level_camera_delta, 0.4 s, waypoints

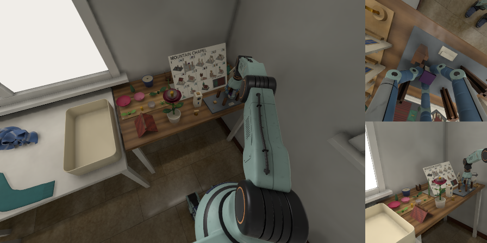R 344 717 689, 2 100 -1, -93 1 -36, 18, tips 0 -16 145, 17 7 146, -16 7 145. Base. Camera 763, 0 84 54, 100 0 0

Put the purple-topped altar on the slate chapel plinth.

R500511500500499500484t500504498i489496495m510496496
